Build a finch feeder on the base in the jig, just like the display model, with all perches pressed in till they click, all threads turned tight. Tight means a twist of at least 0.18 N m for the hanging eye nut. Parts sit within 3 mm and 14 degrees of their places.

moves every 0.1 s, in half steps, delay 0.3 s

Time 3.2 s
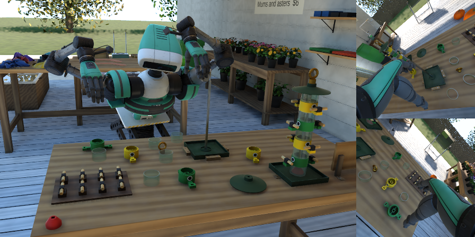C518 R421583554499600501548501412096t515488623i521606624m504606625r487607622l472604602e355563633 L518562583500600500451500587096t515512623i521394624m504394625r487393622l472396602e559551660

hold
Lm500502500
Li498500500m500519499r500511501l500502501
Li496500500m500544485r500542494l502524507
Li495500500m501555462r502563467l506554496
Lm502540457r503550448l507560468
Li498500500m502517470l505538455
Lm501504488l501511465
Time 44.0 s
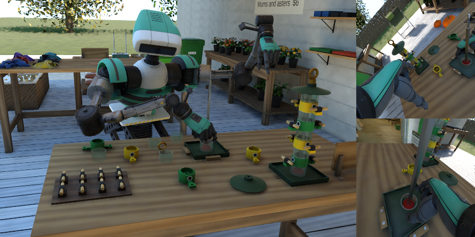C518 R530624554523591536584500446050t515502624i515591626m506543574r490541565l478540558e416603541 L592556585499600500493500600072t515512623i515394624m506457574r490460566l479461560e586574659

R460494424500568500500e472490501
R465494426500570500500e485492500
R468494427500570500500e499496498
R471496430500570500500e514502496
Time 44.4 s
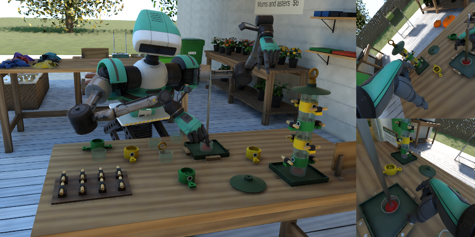C518 R522623539535590524557501417050t515502624i515591626m506543574r490541566l479540559e409602541 L592556585499600500493500600072t515512623i515394624m506457574r490460566l479461560e586573659

R473496429500570500500e526502495
R477494429500570500500e535500495
R478494426500570500500
R482494425498570501500
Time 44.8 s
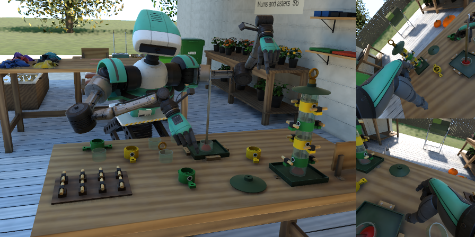C518 R516621523543590505510501401050t515502624i515591626m506543574r490541566l479540559e410601541 L592556585500600500492500600072t515512623i515394624m506457574r490460566l479461560e586574659

R483498422498568501500
R487498421500564500500
R489502431500554500500
R493506450501538502500e541490499
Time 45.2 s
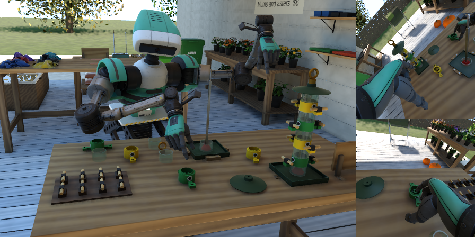C518 R512620507541590484462500407050t515502624i515591626m506543574r490541566l479540559e420601540 L592556585500600500492500600072t515512623i515394624m506457574r490460566l479461560e586573659

R499508472499522503500e526492499
R500504489498510501500e513496499
hold
hold
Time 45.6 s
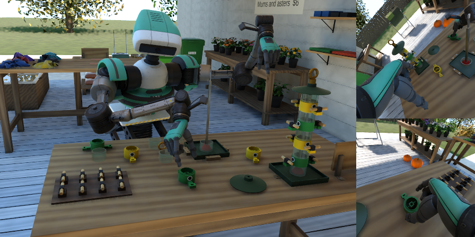C518 R510621495534590473437500422050t515502624i515591626m506543574r490541566l479540559e429600540 L592556585500600500492500600072t515512623i515394624m506457574r490460566l479461560e586573659

R500500500
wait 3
R500514500500502500500
R500532500502504499500
R500542500
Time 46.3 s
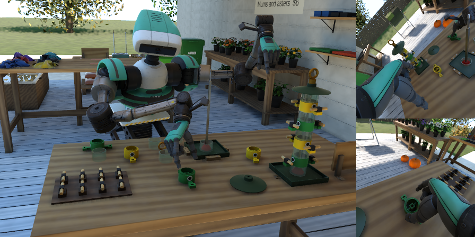C518 R510622495533590472436500423050t515502624i515591626m506543574r490541566l479540559e429600540 L592556585500600500492500600072t515512623i515394624m506457574r490460566l479461560e586574659

R500542500
R498534501
R498524501t500504500i501499500
R501512502t500506500i501497500
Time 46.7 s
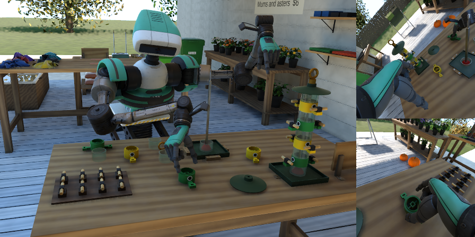C518 R510628495533590472435501424050t515502624i515591626m506543574r490541566l479540559e429603541 L592556585500600500493500600072t515512623i515394624m506457574r490460566l479461560e586574659

Rt500506500i500497500
Rt500506500i500496500
Rt500505500i500496500
Rt500505500i500496500
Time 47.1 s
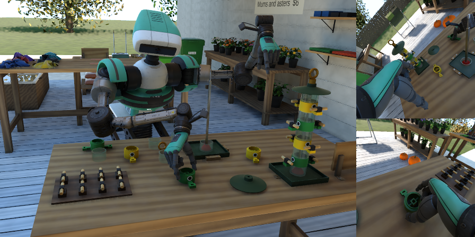C518 R510633495533590472435501424045t515506624i515589626m506543574r490541566l479540559e429605542 L592556585500600500492500600072t515512623i515394624m506457574r490460566l479461560e586574659

Rt500504500i500496500
Rt500503500i500496500
Rt500499500i500501500
Rt500503500i500497500
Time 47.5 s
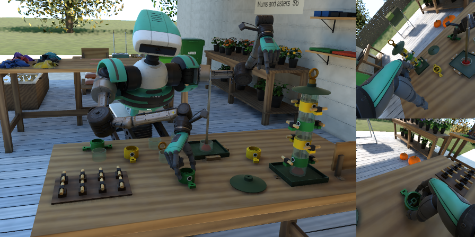C518 R510633495533590472435501424037t515512624i515584626m506543574r490541566l479540559e429605542 L592556585500600500492500600072t515512623i515394624m506457574r490460566l479461560e586574659

Rt500508500i500492500m500500497r500500498l500500498
Rt501511499i501488499r500500497
R498496501m500500497l501500497
R500480500500498500500t501512499i501488499m500500497r500500497
R502458505498494501500m500500497r500500497l501500498
R510432517498484501500m500500497l500500498e498470490
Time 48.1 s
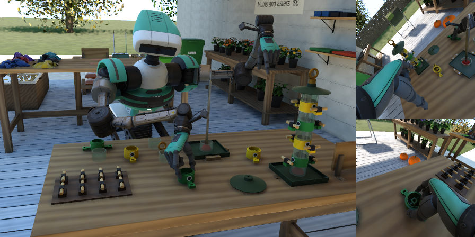C518 R510633495533590472435501424034t515514624i515582626m506544571r490541563l479540557e428605542 L592556585500600500492500600072t515512623i515394624m506457574r490460566l479461560e586574659

R518414531500474500500m500500497r500500497l500500498e497464488
R525400546500466500500e499462487
R530398557500458500500m500500497r500501497l500501498e501464488
R532396562500452500500e502462490
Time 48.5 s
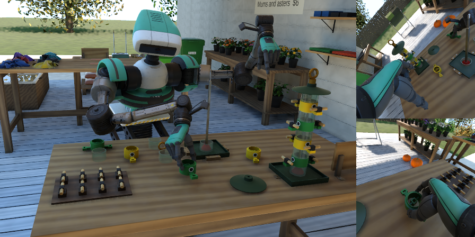C518 R512620498536590475443500418034t515514624i515582626m506544567r490540560l479540554e428600540 L592556585500600500493500600072t515512623i515394624m506457574r490460566l479461560e586573659

R531396565500448500500e505462491
R530398568500446500500m500501498r499501499l500501498e508462494
R530398568500444500500e513462494
R532396567500442500500e518460496
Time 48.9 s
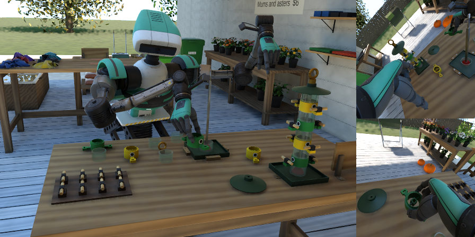C518 R519599511542590488472500404034t515514624i515582626m506544564r490541557l479541552e429592538 L592556585499600500493500600072t515512623i515394624m506457574r490460566l479461560e586573659

R534400566502440499500r500501499e523460498
R535398565502440499500
R535396563500440500500
R536396563500442500500
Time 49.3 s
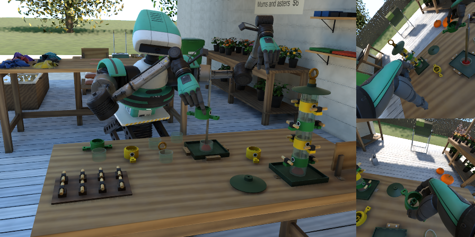C518 R526578525543590506513500401034t515514624i515582626m506545563r490542556l478541551e432584537 L592556585500600500492500600072t515512623i515394624m506457574r490460566l479461560e586573659

R537398560499446498500
R538402556499452498500
R534410548500458500500
R528430538500468500500e534448522
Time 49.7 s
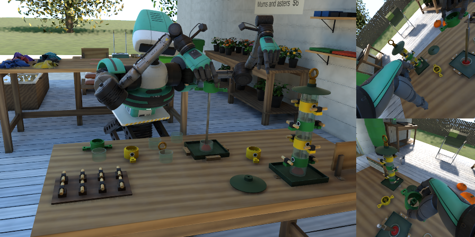C518 R533557539537590523552500414034t515514624i515582626m506545563r490543556l478541551e442573539 L592556585500600500492500600072t515512623i515394624m506457574r490460566l479461560e586573659

R518454525499480498500e517458514
R507476512501490497500e502478505
hold
hold
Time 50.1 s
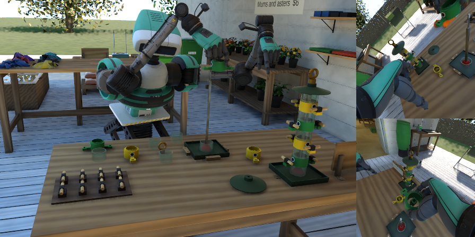C518 R539542547530590530571500429034t515514625i515582626m506545563r490543556l478541551e450562544 L592556585500600500492500600072t515512623i515394624m506457574r490460566l479461560e586573659

R499500498
hold
hold
hold
R489502520
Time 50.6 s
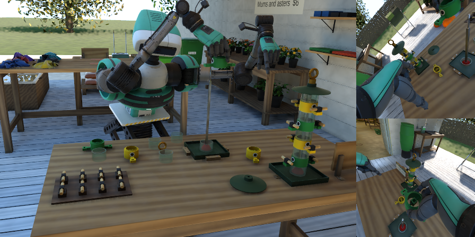C518 R539541547530590532572500430034t515514624i515582626m506545563r490543556l478541551e450561544 L592556585500600500492500600072t515512623i515394624m506457574r490460566l479461560e586574659

R478506540499502503500
R471512552
R471516552500502504500
R479522536
R490524517
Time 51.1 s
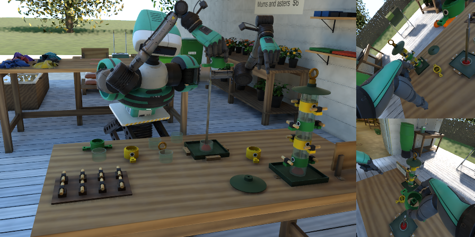C518 R537542552530590531571500430034t515514625i515582626m506545563r490543556l478541551e449563543 L592556585499600500493500600072t515512623i515394624m506457574r490460566l479461560e586574659

R497526503
R500526500
R500536500
R500546500
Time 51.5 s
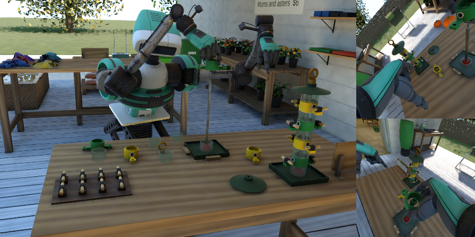C518 R533547559529591531571501429034t515514625i515582626m506545563r490543556l478541551e447566542 L592556585499600500493500600072t515512623i515394624m506457574r490460566l479461560e586574659

R500548500
R500544500
R498536501
R498536501
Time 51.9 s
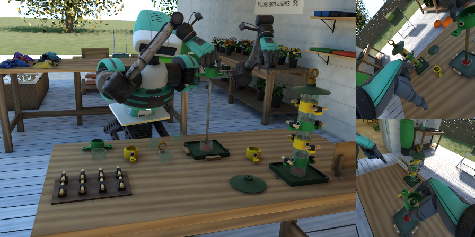C518 R533555559529591531571502429034t515514625i515582626m506545563r490543556l478541551e445573540 L592556585500600500493500600072t515512623i515394624m506457574r490460566l479461560e586574659

R500552500t499512498e480530494
R502572499
R499594498
R499608498
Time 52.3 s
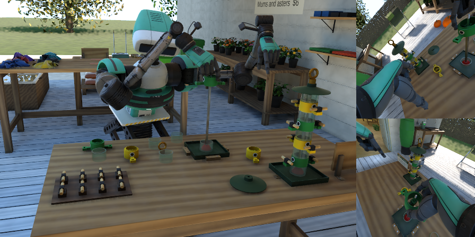C518 R533564559529591531571502429034t516514625i515581626m506545563r490543556l478541551e442578539 L592556585500600500492500600072t515512623i515394624m506457574r490460566l479461560e586574659

R499616498
R501616497
R501616497e456560509
R501614497e457554512
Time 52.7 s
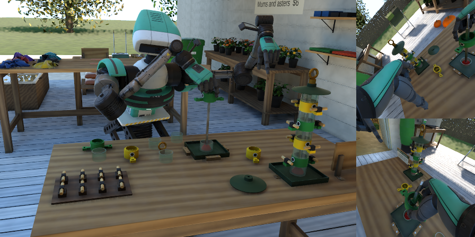C518 R533584559529591531571502429034t515513624i515581626m506545563r490543556l478541551e435592539 L592556585499600500492500600072t515512623i515394624m506457574r490460566l479461560e586574659

R499606498e462548513
R499592498
R501568497
R501542497
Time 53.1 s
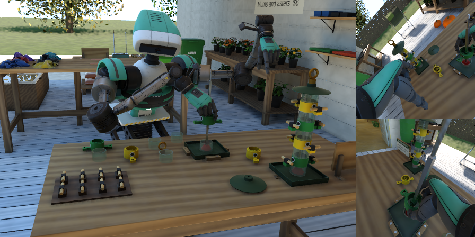C518 R533608559528591531571502430035t515513624i515580626m506545563r490543556l478541551e427603541 L592556585500600500493500600072t515512623i515394624m506457574r490460566l479461560e586573659

R499528498
R499522498
hold
R501502497
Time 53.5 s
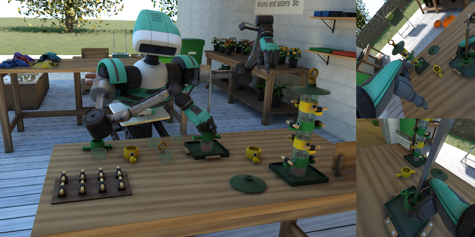C518 R533620559528591531571502430035t515513624i515580626m506545563r490543556l478541551e424608543 L592556585500600500492500600072t515512623i515394624m506457574r490460566l479461560e586573659

hold
hold
Rt500507500i500496500
Rt500501500i500500501
Rt500499500i500501500
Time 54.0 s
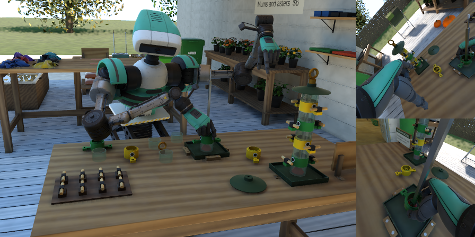C518 R533623559529591531571502429036t515512624i515580626m506545563r490543556l478541551e423609543 L592556585500600500493500600072t515512623i515394624m506457574r490460566l479461560e586574659

Rt500499500i500502500
R500500500t500499500i500502500
Rt500498500i500503500
Rt500494500i500507500m500499504r500500503l500500502
Ri500506499m500498507r500499504l500499503
Rt500497500m500499508r500498507l501498506
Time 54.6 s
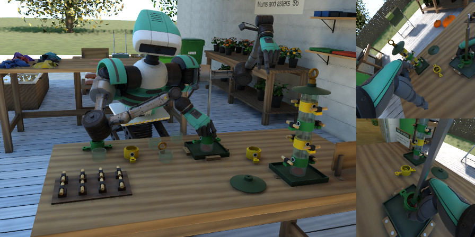C518 R533623559529591531571502429040t515509624i515583626m506545563r490543556l478541551e423609543 L592556585500600500493500600072t515512623i515394624m506457574r490460566l479461560e586574659

Rm500500506l500499503
R497488497m500501504r500501503
R491470491r500500502l500500502
R485460485m500500502r500500502
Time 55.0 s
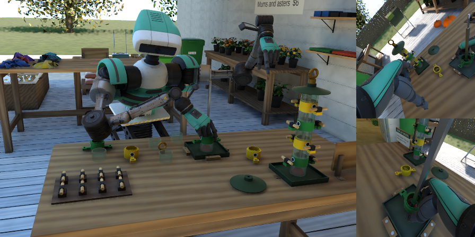C518 R533623559528591531571502429047t515504624i515589625m506543570r490541562l479540555e423609543 L592556585500600500492500600072t515512623i515394624m506457574r490460566l479461560e586574659

R482466484498502501500
R471482478497504503500r500499501l500500502
R453494464495504504500r500499501
R431502447493506505500t500501500i500499500e431482498
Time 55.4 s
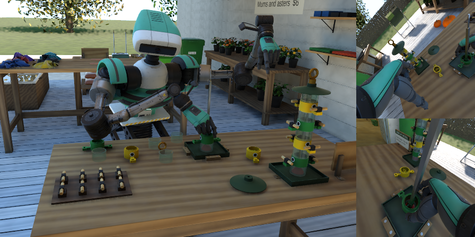C518 R531617556529591531571502429047t515504624i515589625m506543574r490541565l478540558e422606542 L592556585500600500493500600072t515512623i515394624m506457574r490460566l479461560e586573659

R414506433491508509500l501499501e413476501
R402506423490510511500e407472506
R399508420489512514500e409472512
R401508419489512514500e414470518
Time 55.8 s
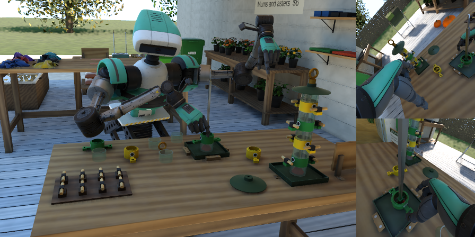C518 R520616548527593526568501426046t515505624i515589625m506543574r490540566l478540559e409603542 L592556585499600500493500600072t515512623i515394624m506457574r490460566l479461560e586574659

R403508418489512514500e420468522
R403508418488514516500e425464524
R401510419488514518500
R403508418488514518500
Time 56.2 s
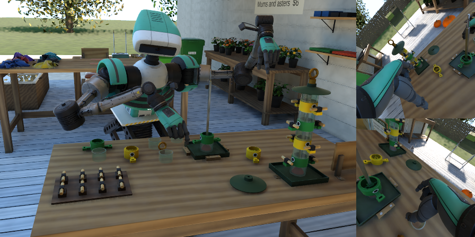C518 R499618531520597516561501421046t515505624i515588625m506543574r490540566l479539560e391597545 L592556585499600500492500600072t515512623i515394624m506457574r490460566l479461560e586573659

R403508418488514516500
R403508418488514518500
R401508419488514518500
R401506419488516518500
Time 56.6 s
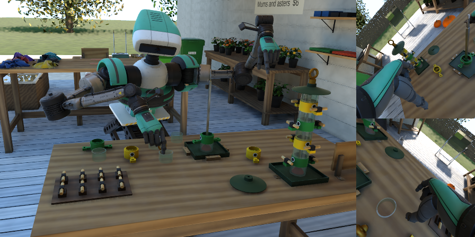C518 R479620514509599507553501415046t515505624i515588625m506543574r490540566l479539560e378590551 L592556585499600500493500600072t515512623i515394624m506457574r490460566l479461560e586573659

R401506419490516517500
R403506418491514519500
R401504419491514519500
R400504422491514519500
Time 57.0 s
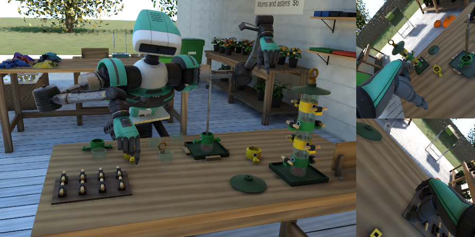C518 R458622496497600499544500410046t515505624i515588625m506543574r490540566l479539560e371585556 L592556585499600500493500600072t515512623i515394624m506457574r490460566l479461560e586573659

R398502423492514517500
R401500426494512516500
R406498430494512516500
R420498443495510513500
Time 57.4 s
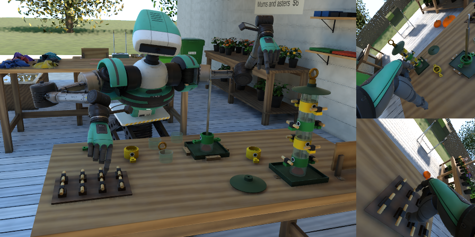C518 R436623480484598494535500406046t515505624i515588625m506543574r490540566l479539560e368583558 L592556585500600500492500600072t515512623i515394624m506457574r490460566l479461560e586573659

R441498461495508509500
R465498476496504506500
R484498489
hold
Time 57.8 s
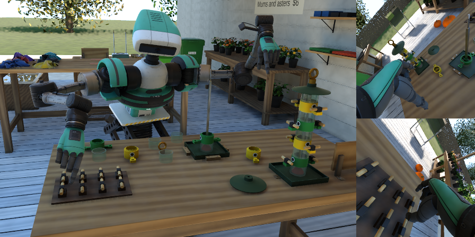C518 R418623466474596493528500404046t515505624i515588625m506543574r490540566l479539560e369583558 L592556585500600500492500600072t515512623i515394624m506457574r490460566l479461560e586573659

hold
R501500502
hold
hold
hold
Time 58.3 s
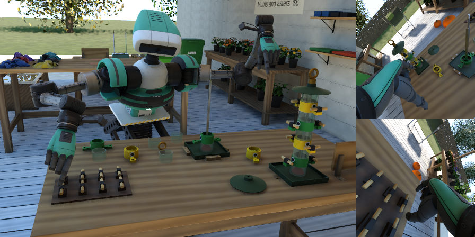C518 R415623464472596492526500404046t515505624i515588625m506543574r490540566l479539560e369583558 L592556585500600500492500600072t515512623i515394624m506457574r490460566l479461560e586573659

R502522504
R501544506501498502500
R500550504
R501538502500500500500t500503500i500496500
R501522502t500505500i500494500
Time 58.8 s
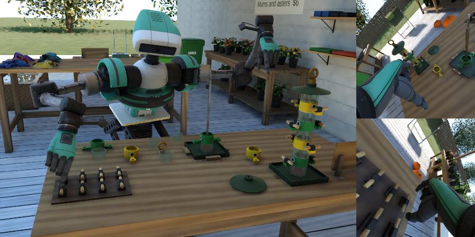C518 R415627465471595492527500404046t515505624i515588625m506543574r490540566l479539560e368583558 L592556585500600500493500600072t515512623i515394624m506457574r490460566l479461560e586573659

Rt500505500i500494500
Rt500505500i500494500
Rt500502500i500497500
Rt500506500i500494500m500500498r500501498l500501498
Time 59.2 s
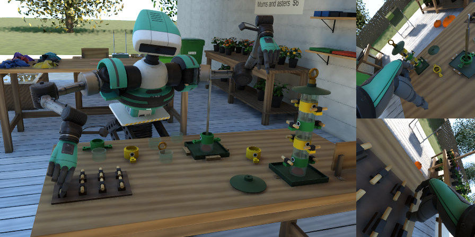C518 R415632465471595492527500404040t515508624i515584625m506543574r490540566l479539560e368584558 L592556585500600500492500600072t515512623i515394624m506457574r490460566l479461560e586573659

Rt500507500i500493500m500500497r500500497l501500497
R500492500t500508500i500492500m500500497r500500497l501500497
R500484500m500500497r500500497l500500497
R500470500m500500497r500500497
R502456504m500500497r500500497l500500498
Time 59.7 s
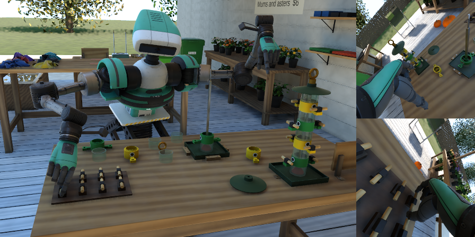C518 R415632465471595492527500404039t515509624i515582625m506543572r490540564l479539558e368584558 L592556585500600500493500600072t515512623i515394624m506457574r490460566l479461560e586573659

R506434515m500500497r500500497l501501498
R514418531
R529414560m500500497r500501498l500501498
R541422583
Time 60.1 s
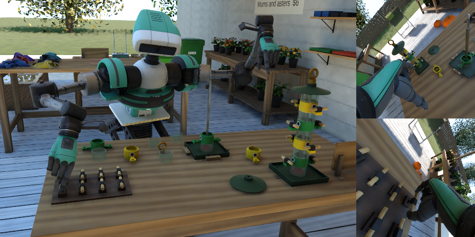C518 R415626465472596492527500404039t515509624i515582625m506543568r490540560l479539555e368582558 L592556585500600500492500600072t515512623i515394624m506457574r490460566l479461560e586573659

R554436598
R561448604m500501499r499501499l500501499
R567462608
R570470609e512502484
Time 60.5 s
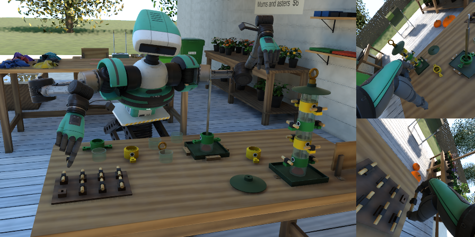C518 R422609478472595491527499404039t515509624i515582625m506543565r490541558l479541552e365578561 L592556585500600500493500600072t515512623i515394624m506457574r490460566l479461560e586573659

R575480609e527512473
R578482608
R580490607
R580492602e578532439
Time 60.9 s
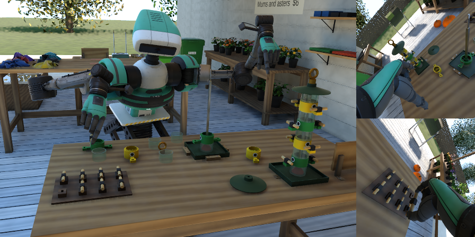C518 R436601500471595491527499404039t515509624i515582625m506544564r490542557l478541552e367578559 L592556585500600500493500600072t515512623i515394624m506457574r490460566l479461560e586573659

R574494588e569494448
R565496572e555454460
R558496566e548430470
R568498575e563416470
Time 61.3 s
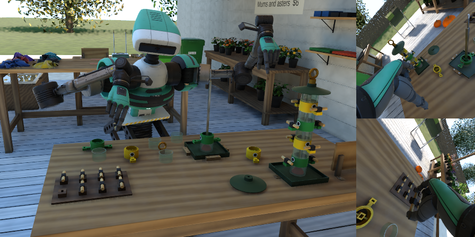C518 R452599521472596491527499404039t515509624i515582625m506544564r490542557l478541552e380582548 L592556585500600500493500600072t515512623i515394624m506457574r490460566l479461560e586573659

R582498586e589408469
R591500591e611412473
R595502591e627418485 Le500500500
R598504588e631412503
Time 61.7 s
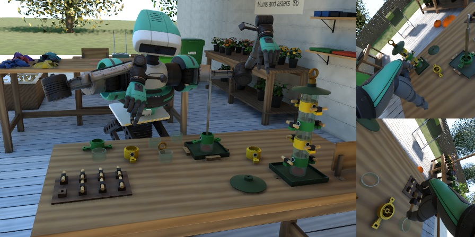C518 R465599536472595492527499404039t515509624i515582625m506544564r490542557l478541552e394566542 L592556585500600500492500600072t515512623i515394624m506457574r490460566l479461560e586573659

R600504587e630400528
R601508584e627398551
R605508580e623410566
R607512575e619430576
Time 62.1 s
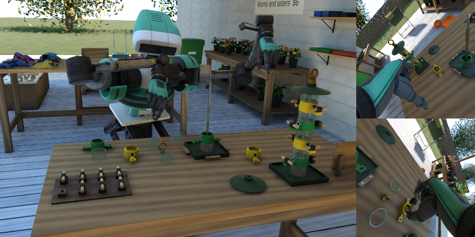C518 R485599554471595492527500404039t515509624i515582625m506544564r490542557l478541552e421547542 L592556585500600500492500600072t515512623i515394624m506457574r490460566l479461560e586574659

R612514571e619464572
R617514562e615498563
R620516554e613540544
R623522542e612584525
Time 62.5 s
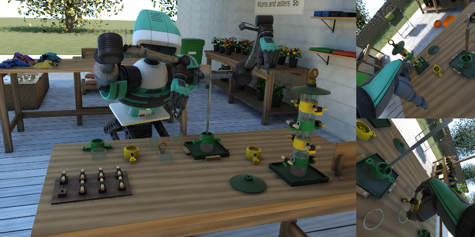C518 R506602570471595491526499403039t515509624i515582625m506544564r490542557l478541552e447532557 L592556585500600500493500600072t515512623i515394624m506457574r490460566l479461560e586573659

R624526524e602592527
R612530496e579586526
R593532468e550570519
R559538437e523566492
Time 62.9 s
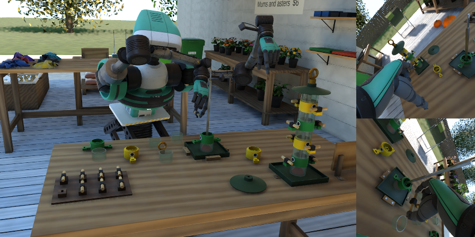C518 R531605580471595492526500404039t515509624i515582625m506544564r490542557l478541552e470545565 L592556585500600500492500600072t515512623i515394624m506457574r490460566l479461560e586573659

R528538415e501564469
R504538424e484552459
R493534444
R492522473
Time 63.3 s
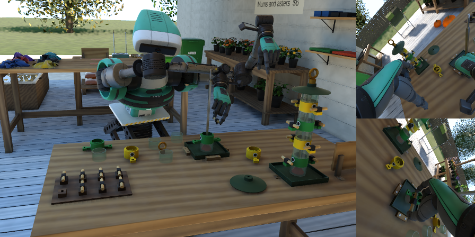C518 R548613573471595492526500404039t515509624i515582625m506544564r490542557l478541552e477559566 L592556585500600500492500600072t515512623i515394624m506457574r490460566l479461560e586574659

R496510491500500500500
hold
hold
hold
